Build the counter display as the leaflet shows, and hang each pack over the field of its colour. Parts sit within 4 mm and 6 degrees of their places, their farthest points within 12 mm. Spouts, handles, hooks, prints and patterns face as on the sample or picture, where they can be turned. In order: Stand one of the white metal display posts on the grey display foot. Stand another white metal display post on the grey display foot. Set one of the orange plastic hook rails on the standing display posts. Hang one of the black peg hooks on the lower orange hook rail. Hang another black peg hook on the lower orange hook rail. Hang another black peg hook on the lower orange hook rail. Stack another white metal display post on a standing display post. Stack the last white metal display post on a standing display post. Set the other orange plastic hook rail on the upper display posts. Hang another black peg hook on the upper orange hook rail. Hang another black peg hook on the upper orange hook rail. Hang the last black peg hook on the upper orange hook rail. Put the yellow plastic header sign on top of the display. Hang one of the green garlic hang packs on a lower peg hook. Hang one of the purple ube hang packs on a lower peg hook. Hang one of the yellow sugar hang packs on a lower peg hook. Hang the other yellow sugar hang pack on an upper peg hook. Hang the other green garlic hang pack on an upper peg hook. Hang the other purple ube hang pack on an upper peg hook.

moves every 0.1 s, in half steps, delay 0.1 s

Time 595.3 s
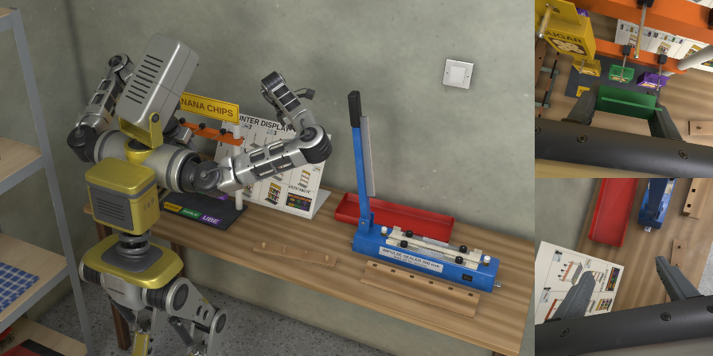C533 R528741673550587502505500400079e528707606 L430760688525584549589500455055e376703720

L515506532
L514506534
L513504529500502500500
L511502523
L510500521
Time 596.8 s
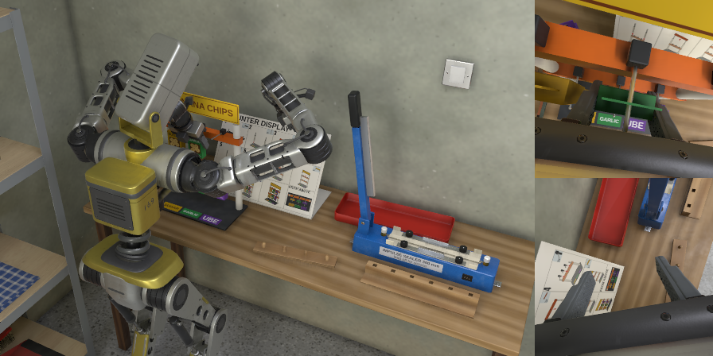C533 R528741673550587502505500400079e528707606 L438764704525584548589500454055e370711725

L500500500499500502511
hold
hold
hold
L496496491
L487488476
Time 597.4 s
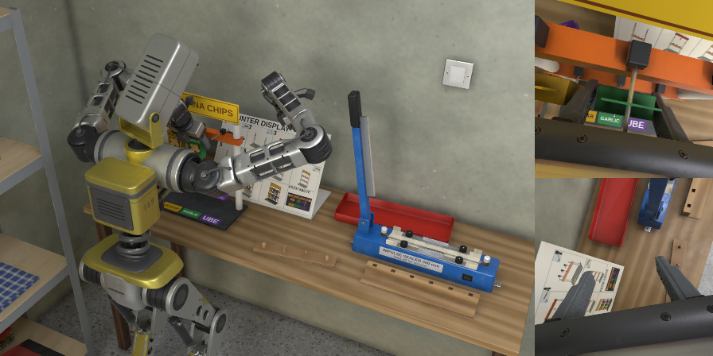C533 R528741673550587502505500400079e528707606 L438764704525584548589500454066e370711725

L480482463
L478480455
L478464455496496500500
L480436463487494503500e492460480
L483412480480490508503e468444475
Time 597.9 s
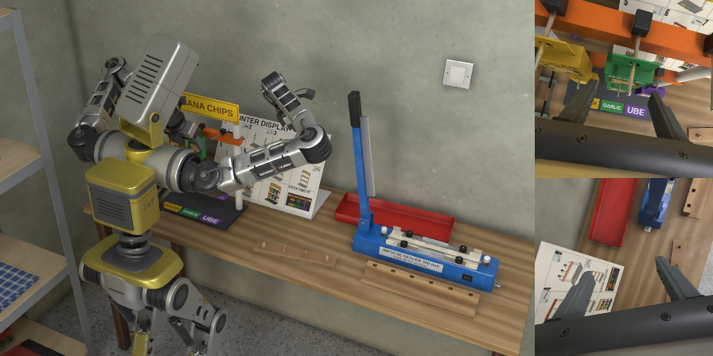C533 R528741673550587502505500400079e528707606 L432756693524586546590499456066e371703721

L484396501475486510500e454446475
L483394530476484508500e444456479
L481406560481486506500e437462478
L480416580486486506500e444466474
L480420586488484505500e458466472
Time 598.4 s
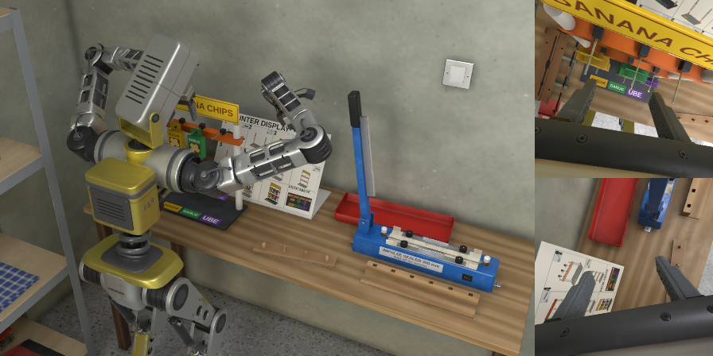C533 R528741673550587502505500400079e528707606 L427729701512595530595498468069e356691715

L480422589488484505503e471464468
L481428591486484506500e489464468
L481460591484484505500e502482483
L484512590480482504500e505514512
L488562579479484503500e501538534
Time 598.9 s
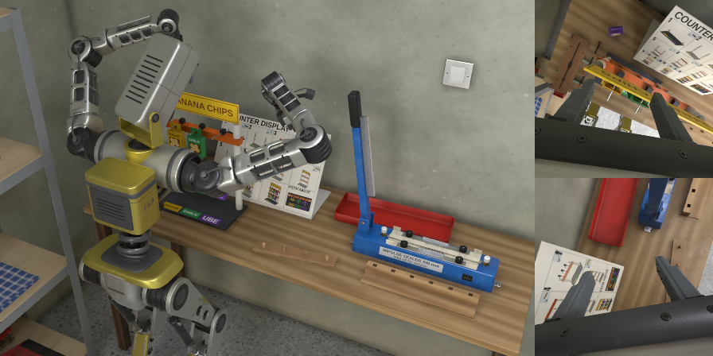C533 R528741673550587502505500400079e528707606 L422712723504598519598499481072e353684709

L492596561481488502500e494548539
L496612545484488501503
L496614538484488501500
L496614538482490500500
L498614539483490498500
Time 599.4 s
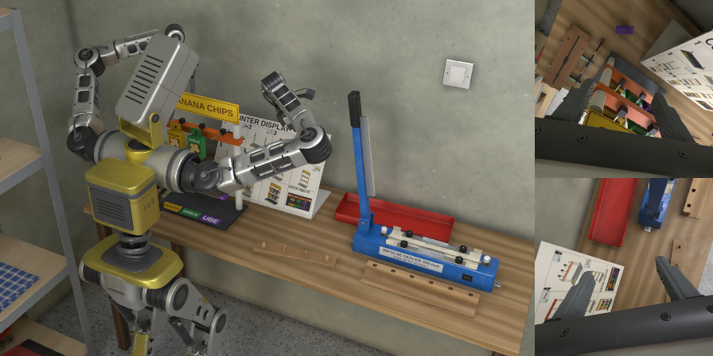C533 R528741673550587502505500400079e528707606 L420737739501600500600499494075e352697719

L498612539485490499500
L497612537484490501500
L496612538482490500500
L498612539482490500503e522556518
L499610538484490501500
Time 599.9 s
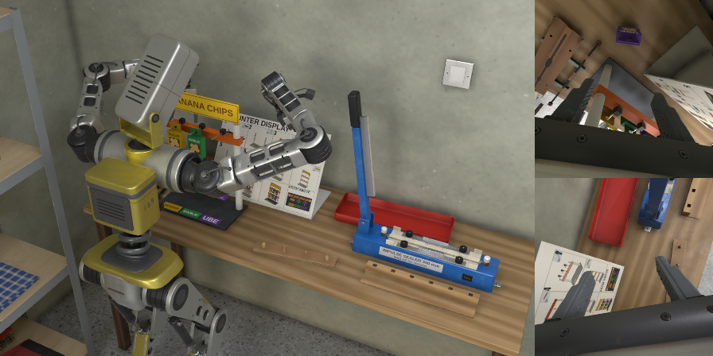C533 R528741673550587502505500400079e528707606 L419769750502598483600499504075e354715727

L497604537487490500500
L498590530487492498500
L498564521491494500500
L500538513496496500500
hold
